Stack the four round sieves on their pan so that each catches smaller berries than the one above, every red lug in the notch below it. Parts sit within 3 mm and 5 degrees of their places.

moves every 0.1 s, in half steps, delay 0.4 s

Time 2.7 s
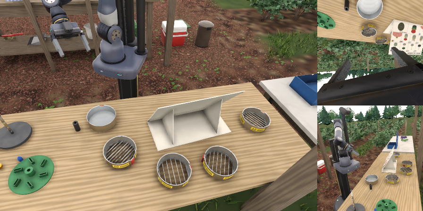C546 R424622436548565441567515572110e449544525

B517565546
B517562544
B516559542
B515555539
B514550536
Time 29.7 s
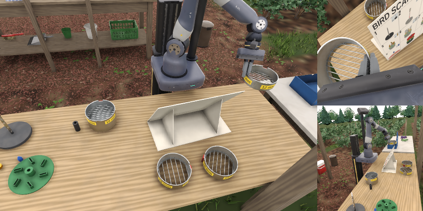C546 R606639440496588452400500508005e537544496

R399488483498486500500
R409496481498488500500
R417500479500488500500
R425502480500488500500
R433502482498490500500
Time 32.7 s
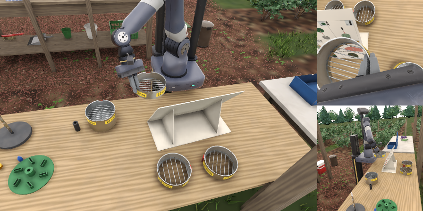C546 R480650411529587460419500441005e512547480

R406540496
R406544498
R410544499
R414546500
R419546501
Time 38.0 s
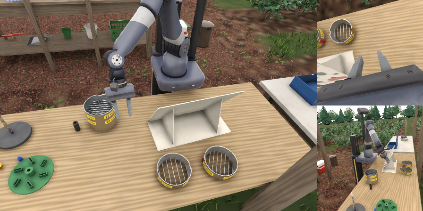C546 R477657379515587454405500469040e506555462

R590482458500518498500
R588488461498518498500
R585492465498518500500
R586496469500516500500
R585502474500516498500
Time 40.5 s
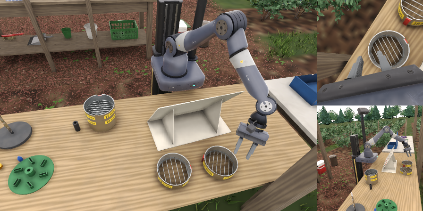C546 R596684356477587457412500547040e571580437

hold
hold
hold
R496498503
R494498503
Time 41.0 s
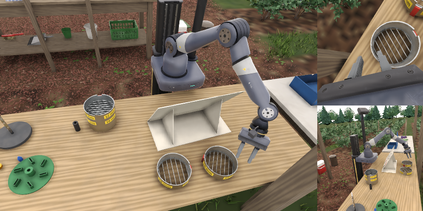C546 R600691356477587457412500547040e575586435

R493498503
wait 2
R498502500
R493524493
R487546486500502500500
R486556480
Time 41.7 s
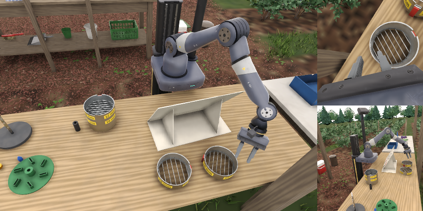C546 R599691356477587457412500547040e575585435

R486552478
R486542482
R490530488
R493514495
hold
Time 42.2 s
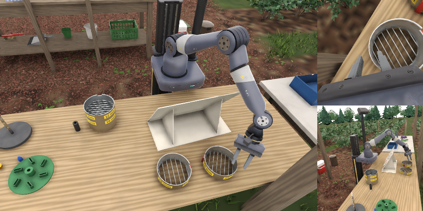C546 R597703352476587457412500548040e576594429

hold
R498498500500500500460
hold
hold
hold
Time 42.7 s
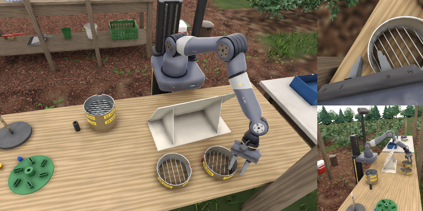C546 R595707350476587457412500548040e576598427

hold
hold
hold
hold
hold
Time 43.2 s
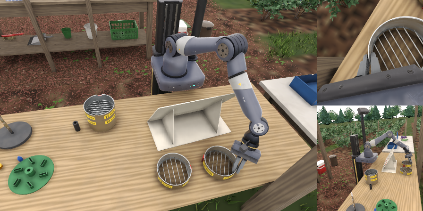C546 R595707350476587457412500548005e576598427

hold
R498480502
R492458501
R471440497500502500500
R446438494500506502500
R423446490500512502500
R408458487500516500500
R399466485500518500500
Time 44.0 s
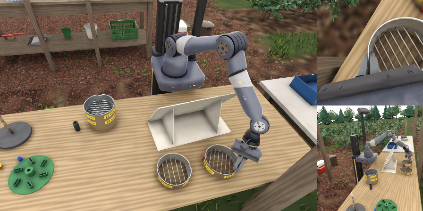C546 R594701350477587457412500548005e573592429

R397468483500520502500
R397472485500520502500
R398474487500520502500
R396474487500520502500
R396474487500520500500
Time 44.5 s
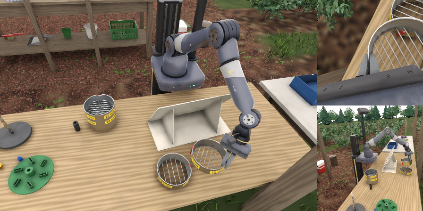C546 R574690346472587460419501558005e563584429

R396476489500520500500
R397476491500520502500
R399474495502518502500
R398474497502518502500
R396474499500520502500
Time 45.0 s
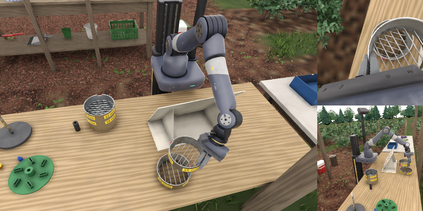C546 R543683342464587466433501574005e547580427

R397474503500520500500
R399472513500520500500
R403472523500520502500
R405472536500520502500
R407474548500520502500
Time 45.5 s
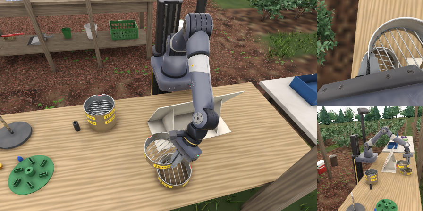C546 R518677340459587473445500584005e536579426

R412478560500520502500
R419484564502520500500
R419486568502520500500
R420490570502520502500
R420490572500520502500
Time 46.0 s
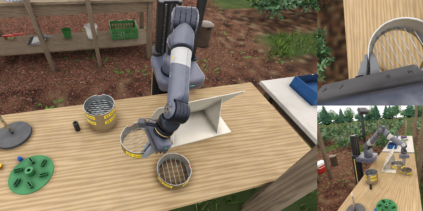C546 R488670349454587482464501593005e522573432

R422492572500520502500
R422492572502520500500
R424494571502520500500
R422496574502518502500
R426494573500516502500
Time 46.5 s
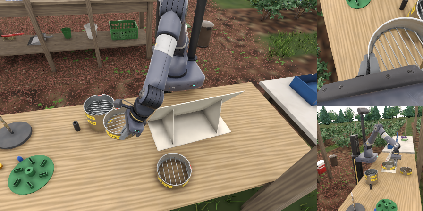C546 R468668365452587490481501598005e515568438

R429496575500512500500
R434498572502506500500
R443500562
R455504551
R472510534
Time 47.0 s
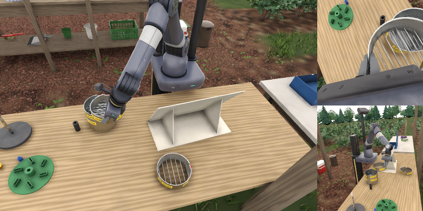C546 R447667385451587499498501600005e505564447

R485514519
hold
hold
R502498502
hold
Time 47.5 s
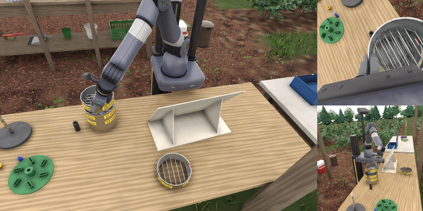C546 R432669400451587500501500600005e498563453

hold
hold
R502498502
R504498501
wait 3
R499506504
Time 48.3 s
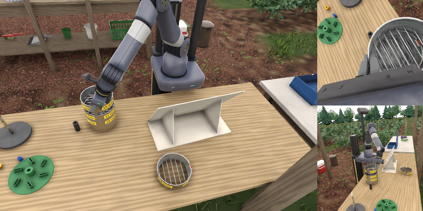C546 R432670401451587500501500600005e498563453

R496514509502502502500
R498516509
R501514504502500500500
R500512502
R500512502
R500510502
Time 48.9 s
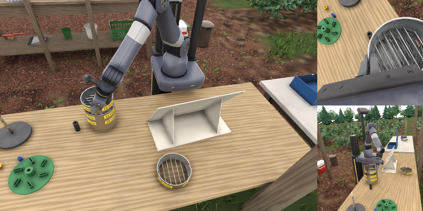C546 R431673402450587501502500600005e497564452

R502508502
hold
hold
R500500500
hold
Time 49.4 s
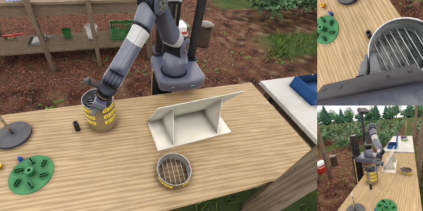C546 R431676402451587501501499600005e496565450

R500500502500500500515
hold
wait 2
R502496502500500500520
R506480501
R512460498
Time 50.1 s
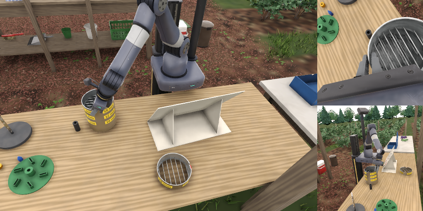C546 R431676402451587501501500600019e496566450

R524442487
R538436473500498500500
R553452449500494500500
R564478431500490500500
R571500423500488500500
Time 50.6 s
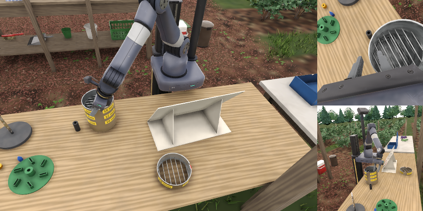C546 R433671401451587501501499600040e500562453

R571510423500490500500
R571516425500490500500
R574518427498488500500
R576520429498488500500
R577522432500488500500
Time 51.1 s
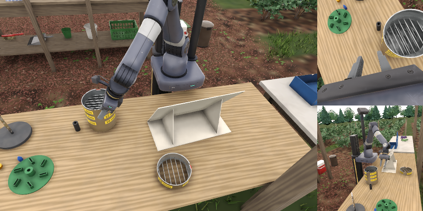C546 R449663385451587497494499600040e508563447

R579524436500488498500
R580524440498488498500
R583524444498488500500
R586526447500488500500
R590526450500488500500
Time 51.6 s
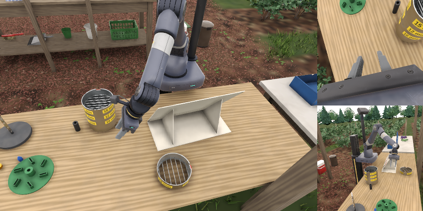C546 R470669364451587492483499599040e517570436

R589526455500488500500
R592526458500488498500
R593526462498488498500
R595526466498488500500
R596528470500488500500
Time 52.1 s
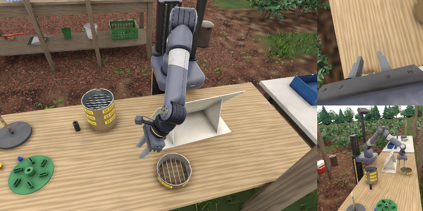C546 R494676349452587487472499596040e528578426

R594528472500490498500
R591526475498490498500
R579522479498492500500
R564520484500496500500
R545518489
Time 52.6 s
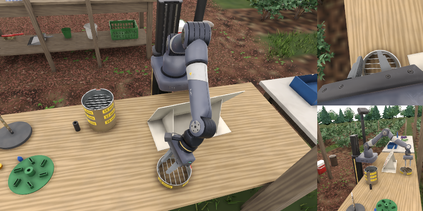C546 R520684339454587481462499592040e541588420

R529516492
R513508495
hold
hold
hold
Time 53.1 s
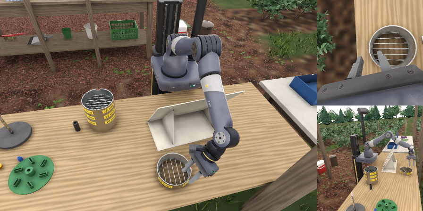C546 R538690334455587479458500591040e549596417

hold
hold
R496496503
hold
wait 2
R490526500500498500500
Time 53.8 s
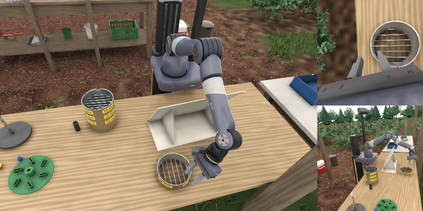C546 R540691333455587479458500591040e549597417

R482552499
R475560497
R474554493
R478542494
R485530495
R491514498
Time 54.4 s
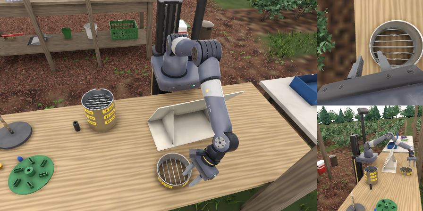C546 R537698333455587479457500590040e548602415

R496504501
hold
R498498500500500500460
hold
R498498502
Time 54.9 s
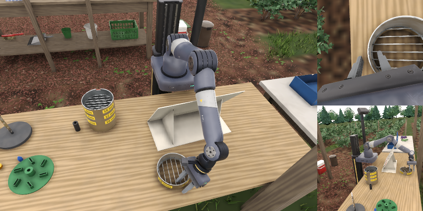C546 R533707331455587479457500590040e546607412

hold
hold
hold
hold
hold
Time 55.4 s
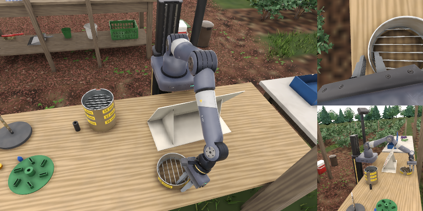C546 R532707331455587479457500590016e546607412

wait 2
R498478502
R498454502500498498500
R497426505500492500500
R496408511500486502500
R493396516500478500500
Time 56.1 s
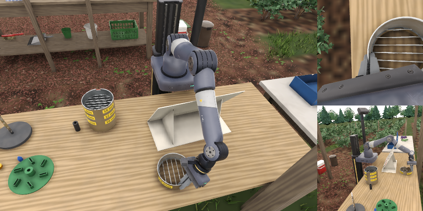C546 R532706331455587479457500590004e546606413

R488396521502470500500
R479400526502466502500
R468404533500464502500
R454410537500464500500
R445420543502464500500
